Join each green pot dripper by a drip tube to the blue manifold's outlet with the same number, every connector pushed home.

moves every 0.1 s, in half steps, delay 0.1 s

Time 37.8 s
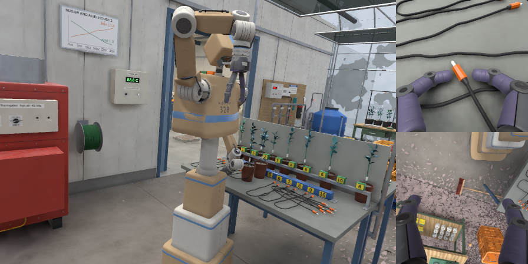C510 R533508493500600500551500586126t500426646i500574647e480443507 L556652701472557577594499534027t500522630i500479630e551570697

hold
Lt500495500i500505500
hold
Li500505500
Lt500497500i500505500
Li500505500
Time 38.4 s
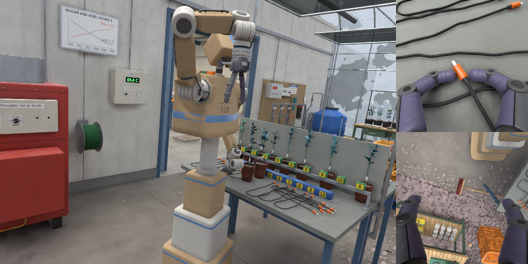C510 R533508493500600500551500586126t500426646i500574647e480443507 L555652701472557577594499534018t500518630i500483631e551570697

Lt500497500i500505500
Lt500498498i500506497
L499500502t500492494i500514490
Lt500489492i500518487
Lt500492495i500512492
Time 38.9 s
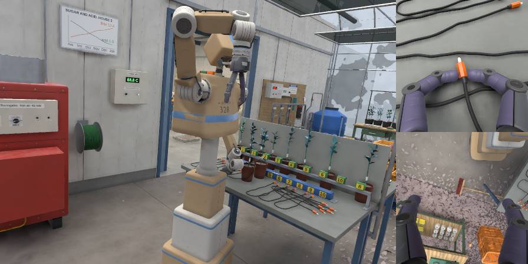C510 R533508494500600500551500586126t500426646i500574647e480443507 L556653701472557577594499534009t500515629i500489629e551570697

L499496502t500491496i500514492
L499490502
L498482504t500491496i500515492
L497472507t500490496i500516491
L495468511
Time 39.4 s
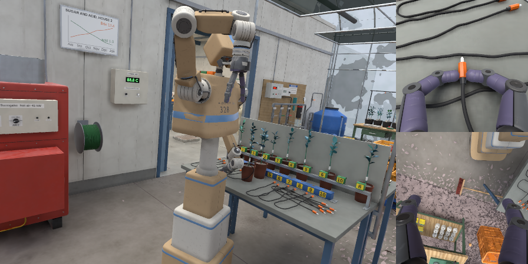C510 R533508494500600500551500586126t500426646i500574647e480443507 L556651701472557577594499534008t500513628i500489629e550569699

L497478507
L498490504
hold
hold
L494484513495512498500
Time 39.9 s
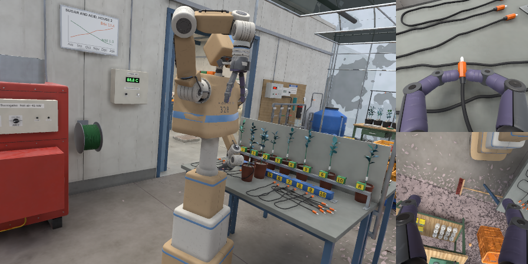C510 R533508494500600500551500586126t500426646i500574647e480443507 L555646703472557577594499534007t500513629i500489630e548567702

L488470527486526496500
L482466545478538495500
L482466555474544495500i500517489
L489470554472534498500t500488493i500521486
L499470552473524501500t500486491i500524483
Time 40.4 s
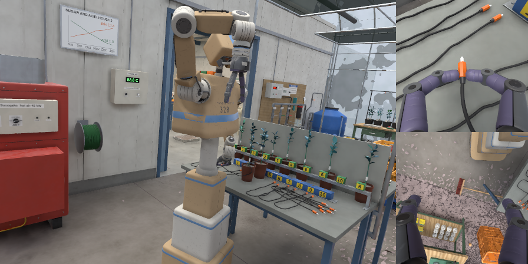C510 R533508494500600500551500586126t500426646i500574647e480443507 L553640711495569572600498509007t500513629i500489630e554554718

L505472544475520502500i500523483
L513470545478512501500t500489493i500519487
L525464546479498502500t500487492i500522484
L532462545480490504500t500485490i500525481
L544460544481482503500t500484489i500526479e576398506
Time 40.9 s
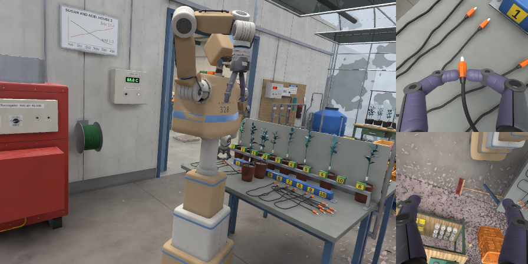C510 R533508494500600500551500586126t500426646i500574647e480443507 L556632723504583555600499495007t500513629i500489631e584536727

L561452545481470498500t500487492i500521484
L576448541481460498500t500489494i500519487
L584452533484458497500t500490494
L588456528486454498500
L589460522486452496500
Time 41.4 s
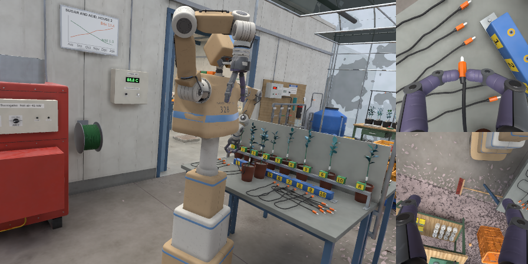C510 R533508494500600500551500586126t500426646i500574647e480443507 L573620734491591540597499523007t500513629i500489631e600505727

L593462518487450494500
L592468510485450493500i500517488
L585474505486452492500
L568480500488462492500
L547488499492476494500
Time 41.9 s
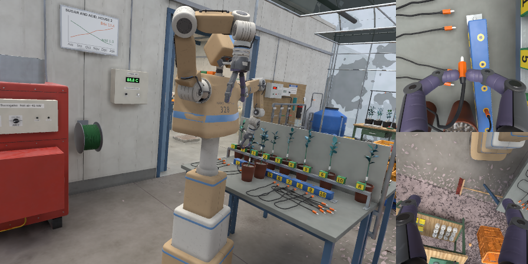C510 R533508494500600500551500586126t500426646i500574647e480443507 L598612738482596522577500564007t500513629i500489631e602489723

L518494499497490497500
hold
hold
hold
hold
